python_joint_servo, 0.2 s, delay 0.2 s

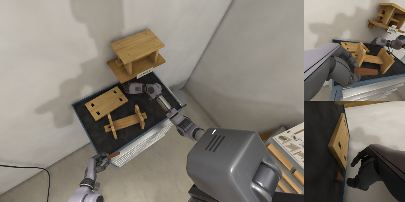R joints 36 7 66 53 -48 -100, 756 -238 62, 77 -6 -63, 30 91 28, 20, tips 15 22 124, 23 70 126, 5 44 75, -11 40 66, -27 38 60. L joints 4 26 128 65 -74 35, 457 168 159, -11 -77 -63, -99 16 -2, 6, tips 14 -32 124, 22 -62 125, 5 -45 63, -12 -43 55, -28 -41 51. Torso joints 568. Base. Camera 298 130 1001, 25 -40 -88, -71 -70 11
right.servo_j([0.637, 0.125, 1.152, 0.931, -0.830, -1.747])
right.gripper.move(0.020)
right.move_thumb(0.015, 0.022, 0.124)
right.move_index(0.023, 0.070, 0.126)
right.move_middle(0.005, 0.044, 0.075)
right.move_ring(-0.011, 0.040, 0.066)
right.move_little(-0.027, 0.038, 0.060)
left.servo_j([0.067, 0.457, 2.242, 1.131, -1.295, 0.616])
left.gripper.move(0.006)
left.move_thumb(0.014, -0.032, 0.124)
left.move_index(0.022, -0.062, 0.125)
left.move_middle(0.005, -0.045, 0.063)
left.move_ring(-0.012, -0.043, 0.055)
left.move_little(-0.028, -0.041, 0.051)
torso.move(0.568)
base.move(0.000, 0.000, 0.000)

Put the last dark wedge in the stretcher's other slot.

right.servo_j([0.664, 0.111, 1.049, 0.962, -0.776, -1.889])
right.move_ring(-0.011, 0.040, 0.065)
left.servo_j([0.052, 0.451, 2.251, 1.199, -1.303, 0.554])
left.gripper.move(0.000)
left.move_thumb(0.019, -0.046, 0.120)
left.move_index(0.021, -0.048, 0.120)
left.move_middle(0.005, -0.045, 0.064)
